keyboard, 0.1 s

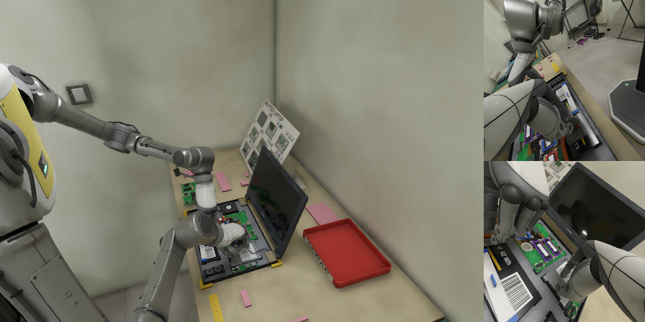R -65 724 648, 7 100 6, 76 -9 65, 5, tips 16 35 134, 17 66 136, 7 47 80, -11 43 71. L -173 706 759, -10 100 1, -29 -4 96, 6, tips 16 -34 135, 17 -67 136, 7 -47 80, -11 -43 71. Base. Camera 1602, -3 52 86, 100 6 0

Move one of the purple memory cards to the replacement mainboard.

R> z5 L> x1
